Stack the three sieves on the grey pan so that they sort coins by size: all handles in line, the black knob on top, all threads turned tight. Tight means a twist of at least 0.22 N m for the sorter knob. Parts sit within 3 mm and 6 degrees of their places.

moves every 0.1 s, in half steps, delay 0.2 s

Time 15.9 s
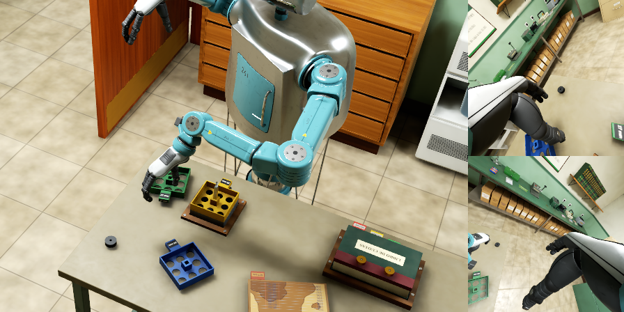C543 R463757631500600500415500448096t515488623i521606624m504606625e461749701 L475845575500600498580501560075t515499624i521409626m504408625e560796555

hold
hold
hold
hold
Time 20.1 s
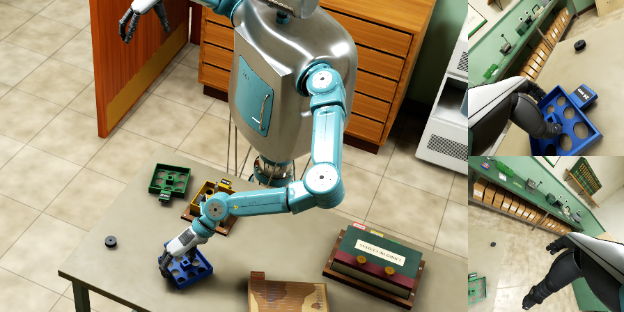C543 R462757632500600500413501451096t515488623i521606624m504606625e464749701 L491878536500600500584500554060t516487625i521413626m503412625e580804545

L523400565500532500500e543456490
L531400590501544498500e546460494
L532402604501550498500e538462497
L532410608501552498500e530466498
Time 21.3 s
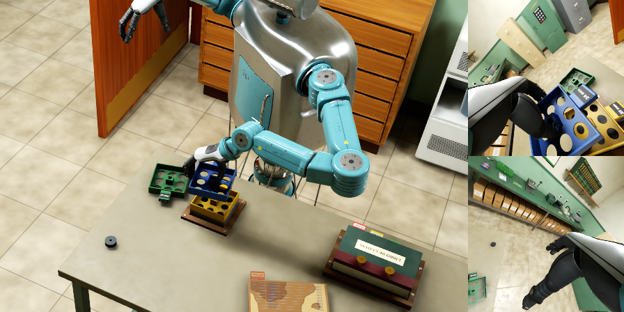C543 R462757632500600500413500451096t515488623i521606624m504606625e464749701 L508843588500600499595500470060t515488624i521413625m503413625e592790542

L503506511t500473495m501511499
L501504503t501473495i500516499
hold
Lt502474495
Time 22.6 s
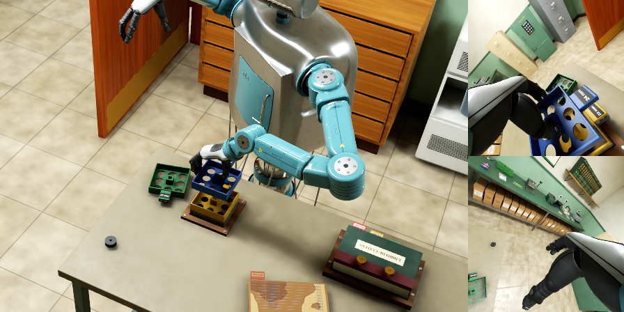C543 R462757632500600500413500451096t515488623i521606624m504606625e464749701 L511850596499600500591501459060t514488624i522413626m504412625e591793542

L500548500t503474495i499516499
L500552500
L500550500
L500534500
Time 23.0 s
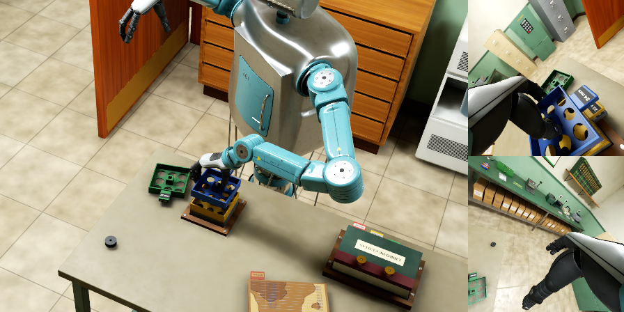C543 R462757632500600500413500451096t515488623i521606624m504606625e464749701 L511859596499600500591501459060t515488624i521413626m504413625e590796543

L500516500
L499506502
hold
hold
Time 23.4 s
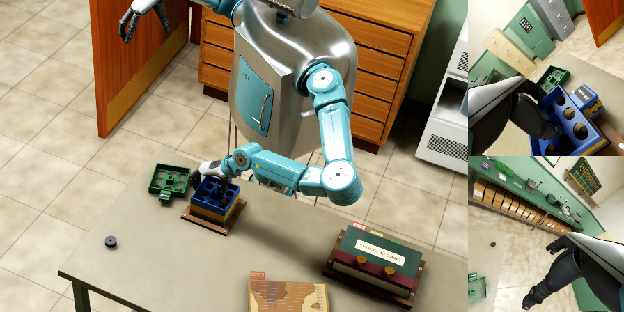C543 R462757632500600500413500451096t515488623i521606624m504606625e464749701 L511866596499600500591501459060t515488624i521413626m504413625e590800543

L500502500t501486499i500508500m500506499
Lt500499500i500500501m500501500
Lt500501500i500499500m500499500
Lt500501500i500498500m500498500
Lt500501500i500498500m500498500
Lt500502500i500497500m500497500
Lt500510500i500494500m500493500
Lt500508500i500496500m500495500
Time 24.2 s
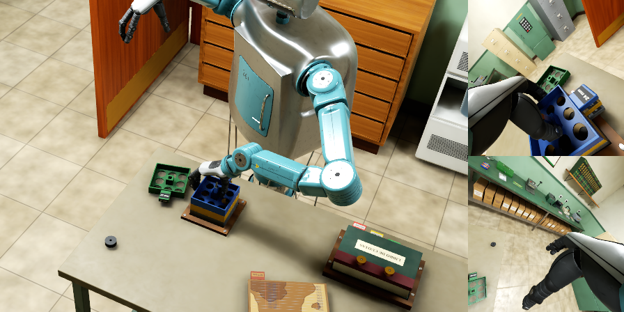C543 R462757632500600500413500451096t515488623i521606624m504606625e464749701 L511866596499600500591501459065t515491624i521411626m504411625e589800543

Li500499500m500499500
Lt501501500i500502500m500503500
L500490500t501502500i500500499m500501500
L500472500m500499500
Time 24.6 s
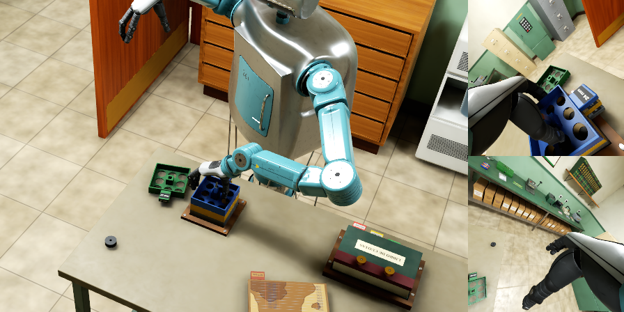C543 R462757632500600500413500451096t515488623i521606624m504606625e464749701 L511866596499600500591501459078t514499624i521406626m504405625e589800543

L499446502500506500500i500498500
L495418504500514500500
L489422508500534500500
L481450515500562500500
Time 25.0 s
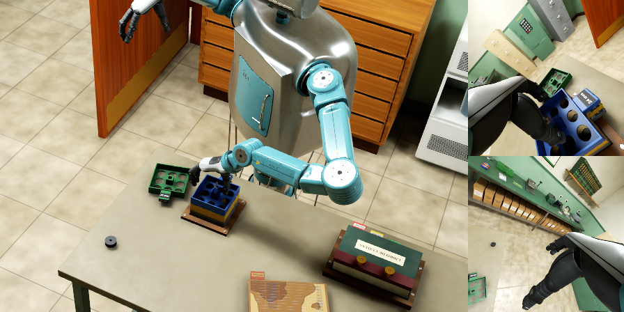C543 R462757632500600500413500451096t515488623i521606624m504606625e464749701 L511860596499600500591501458080t515501624i521406625m504406625e590797543

L474478520501582498500
L470492523501590498500e418496503
L471498526500594500500
L471500526500596500500
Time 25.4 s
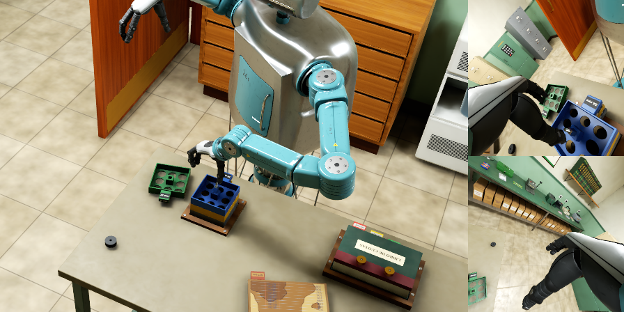C543 R462757632500600500413500451096t515488623i521606624m504606625e464749701 L507848599499600500567501425080t515501624i521405626m504406625e582793542

L473500527500596500500
L471500526500596500500
L472502524500594500500e390504552
L472506524500594500500e394500563
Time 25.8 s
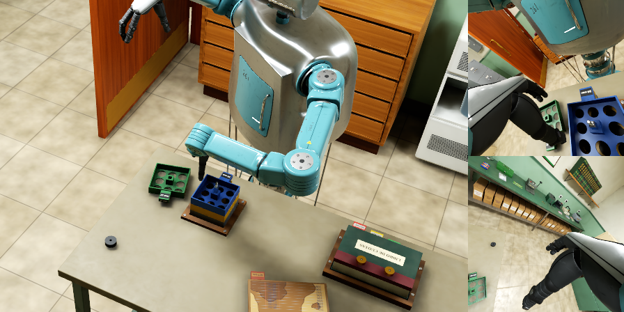C543 R462757632500600500413500451096t515488623i521606624m504606625e464749701 L501848604500600501503501400080t515501624i521405626m504406625e561795547

L470518523499594502500e400504573
L471536526499594502500e407510581
L472554524499594502500e417516588
L472562524499596502500e428518593
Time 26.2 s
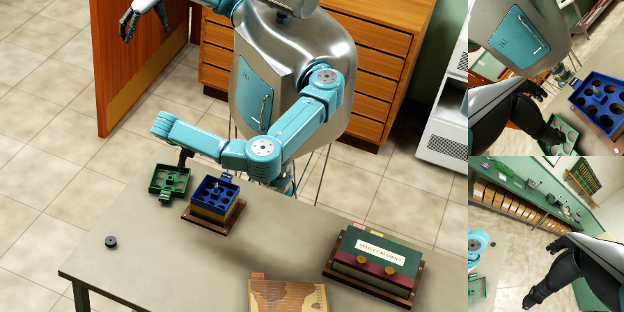C543 R462757632500600500413500451096t515488623i521606624m504606625e464749701 L495849610500600501437501422080t515501624i521405626m504406625e538796560

L472564524499592502500e441520593
L475564523499584502500e455520585
L480554517499566502500e469516565
L487536509499540502500
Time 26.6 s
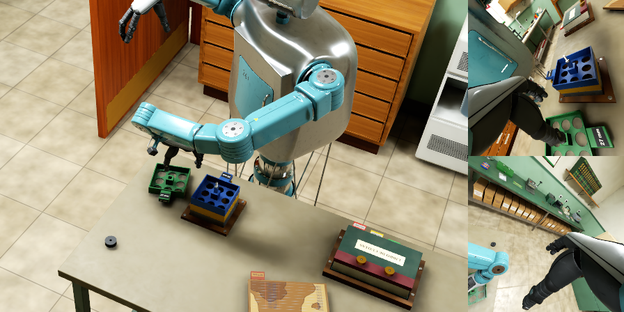C543 R462757632500600500413500451096t515488623i521606624m504606625e464749701 L489862615501600501402501481080t515501624i521405626m504406625e522800580

L494520504499520502500
hold
L500504500
hold
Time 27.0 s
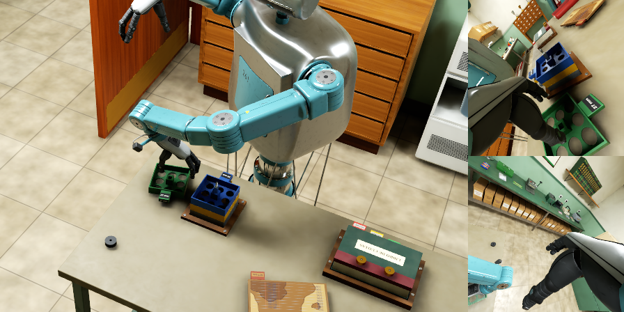C543 R462757632500600500413500451096t515488623i521606624m504606625e464749701 L486870617501600501401501515080t515501624i521405626m504406625e518803590

hold
hold
L501516498499500502500
L501532498t500499500i500501500m500501500
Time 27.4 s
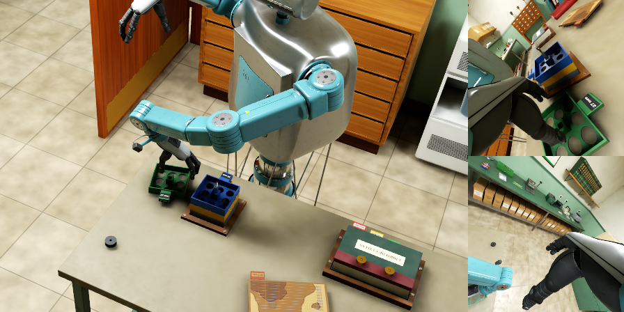C543 R462757632500600500413500451096t515488623i521606624m504606625e464749701 L486871617501600500401500516080t515501624i521405626m504406625e518803590

L500536500t500495501i500502500
L499530502t500497500i500501500m500502500e505528512
L500520500t500497500i500501500m500501500e505524507
L501510498t500491500i500506500m500504500
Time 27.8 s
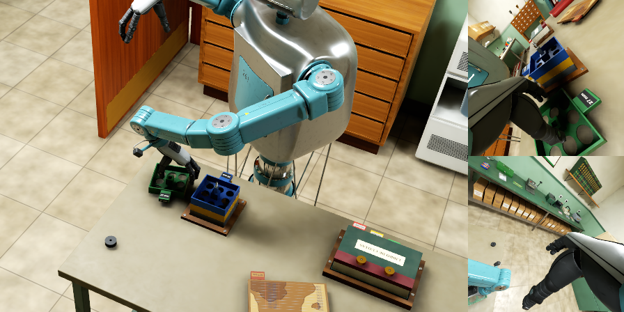C543 R462757632500600500413500451096t515488623i521606624m504606625e464749701 L486876617500600500401500516078t515500624i521406626m504406625e518806591

L498504499t500497500i500504500m500505500
Lt500493500i500508500m500510500
L500500500t500497500i500510500m500511500
Li500504500m500501500
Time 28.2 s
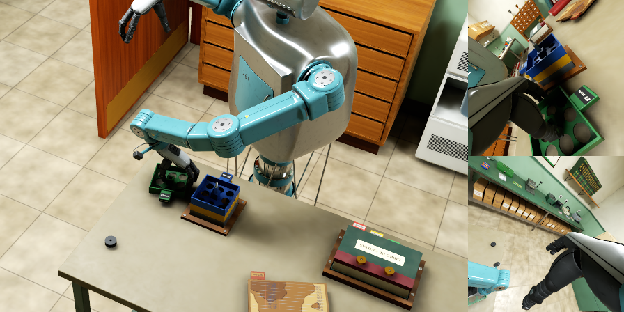C543 R462757632500600500413500451096t515488623i521606624m504606625e464749701 L486879617500600500401500516067t516493625i521411626m504411625e519809592

Lt500494500m500501500
Lt501480498i499507499m500503499
Lt501470495i499516498m500509498
L500496500t502470495i499519498m500511498
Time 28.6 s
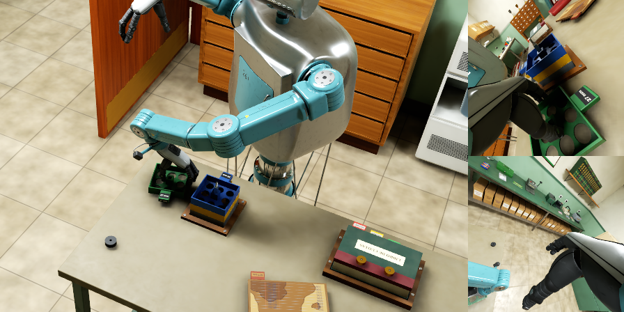C543 R462757632500600500413500451096t515488623i521606624m504606625e464749701 L486879617500600500401500516063t515492625i521415626m504414626e519809592

L500484500500498500500t502469495i500522498m500514498
L501464498500496500500t502469494
L505434496500486500500e498454468
L510406494500472500500e501430453
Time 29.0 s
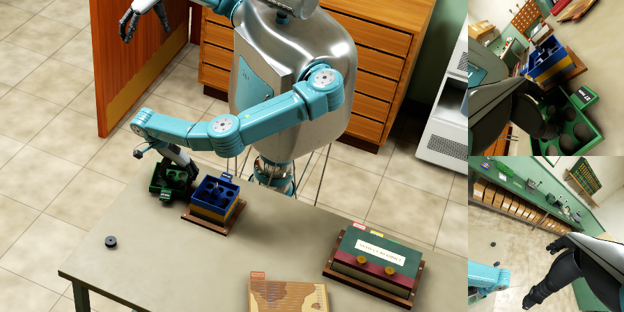C543 R462757632500600500413500451096t515488623i521606624m504606625e464749701 L486877617500600500401500515060t516490625i521415625m504415625e519808592

L514394489500454500500e512426441
L519394485501440498500e525440434
L520400483501434498500e535454432
L520412483501432498500t501470494i499519497m500512498e543464432
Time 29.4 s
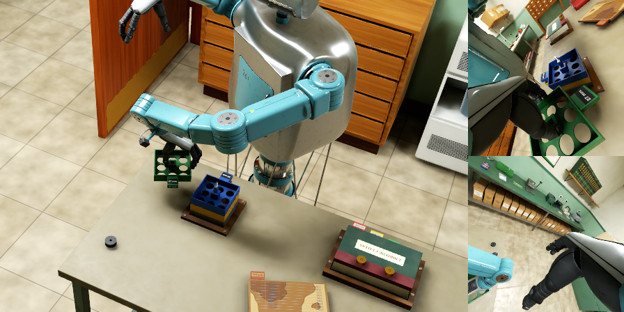C543 R462757632500600500413500451096t515488623i521606624m504606625e464749701 L488857615499600500401499489060t516490625i521416626m504415625e520796582

L520446483500432500500e548478437
L521478481500434500500e553494440
L520494483503434499500t501471495i500518498m501511498
L520498483503432499500t501472496
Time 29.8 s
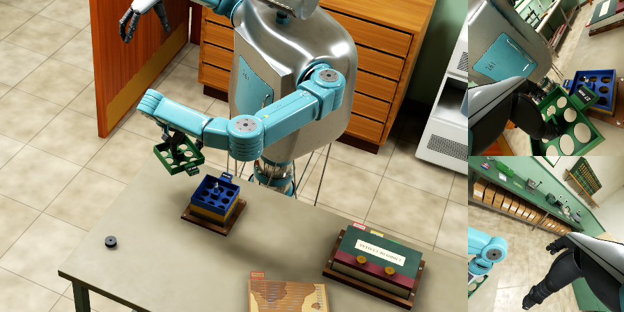C543 R462757632500600500413500451096t515488623i521606624m504606625e464749701 L492842612499600499418499443060t515490624i521416625m504415625e529788568

L520500483501432498500t501473496i500517498
L520500483500434500500t501474496i499516498
L522500484500434500500i499516499m500510499
L522500484500434500500
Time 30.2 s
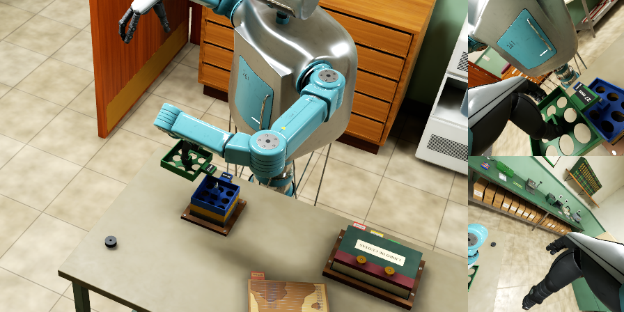C543 R462757632500600500413501451096t515488623i521606624m504606625e464749701 L497842608500600500456500410060t515491624i521416625m504415625e542789556

L520500483500434500500
L520500483502434501500e578490470
L521500481502432501500t501472496i500518498m500511498e577488476
L521498481501432498500e575486480
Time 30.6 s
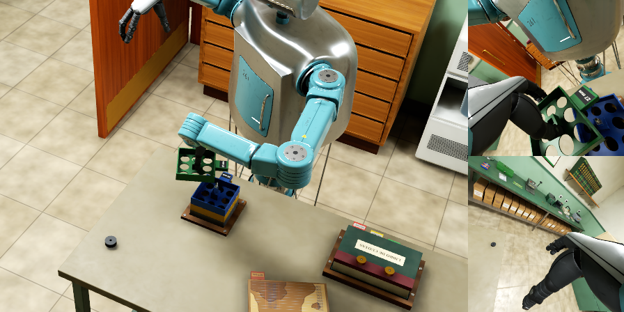C543 R462757632500600500413501451096t515488623i521606624m504606625e464749701 L501842604499600499504499400060t515490624i521415626m504415625e558789547

L520500483501434498500e567488487
L519500485500434500500e568490490
L520500483500434500500e564490492
L522502484500434500500t502471495m500511498
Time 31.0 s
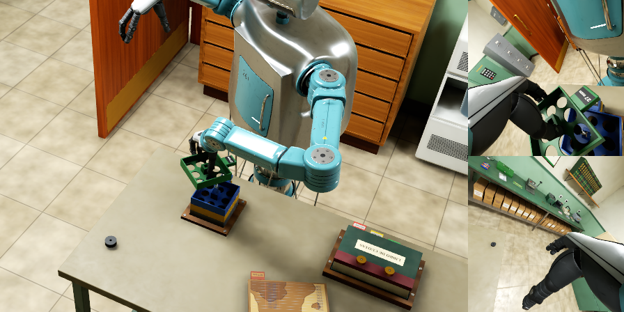C543 R462757632500600500413501451096t515488623i521606624m504606625e464749701 L505842601500600500551500414060t515491624i521416625m504415625e574787543

L519512485501438498500
L515518488501446498500t502470495i499518498
L509518491502464501500
L505512496502480501500
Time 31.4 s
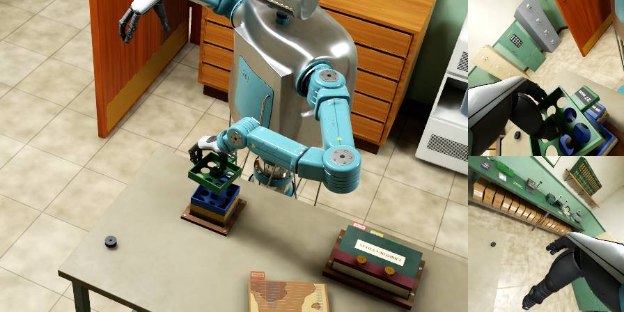C543 R462757632500600500413500451096t515488623i521606624m504606625e464749701 L510844597500600500585500447060t515491624i521416625m504415625e587786542

L501506498500492500500
L501502498
hold
hold
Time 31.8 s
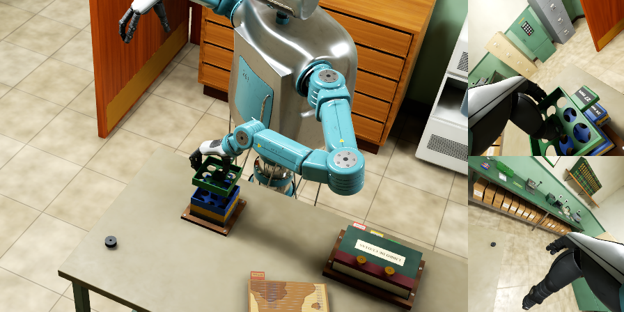C543 R462757632500600500413500451096t515488623i521606624m504606625e464749701 L510846596499600500591501459060t515491624i521416625m504415625e589788542

hold
L498504499
L498510499503500499500
L499518502
L500524500
L500528500
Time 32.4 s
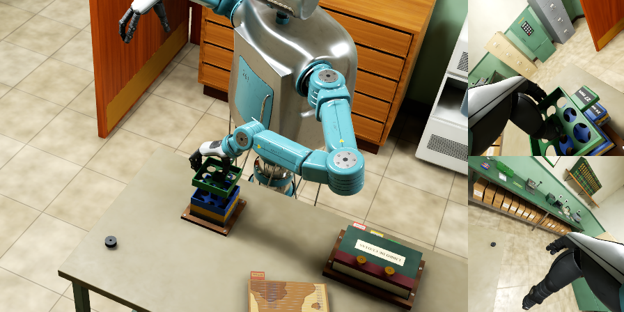C543 R462757632500600500413500451096t515488623i521606624m504606625e464749701 L510847596500600501591501458060t515491624i521416625m504415625e589788542

L500530500
L500536500
L500540500
L500530500
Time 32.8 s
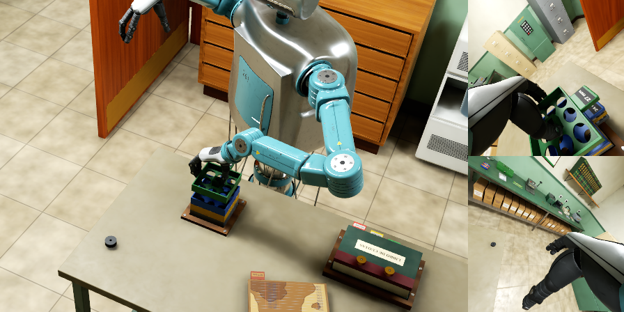C543 R462757632500600500413500451096t515488623i521606624m504606625e464749701 L510853596500600501591501458060t515491624i521416625m504415625e589791542

L500516500
hold
hold
L500502500
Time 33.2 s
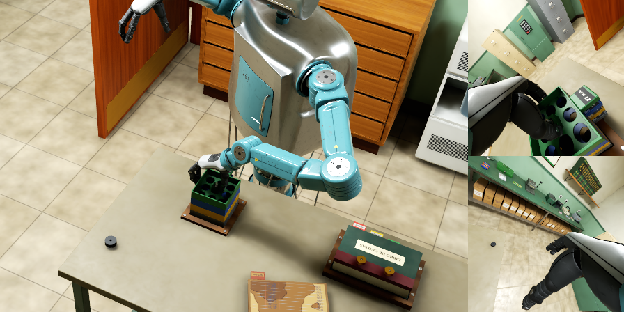C543 R462757632500600500413500451096t515488623i521606624m504606625e464749701 L510859596500600501591501458060t515491624i521416625m504415625e588793542

hold
Lt501477497i500514499m500509499
Lt500492500i500505500m500503500
Lt500501500i500499500m500499500
Lt500501500i500499500m500499500
Lt500501500i500498500m500498500
Lt500502500i500498500m500498500
Lt500506500i500494500m500494500
Lt500506500i500494500m500494500
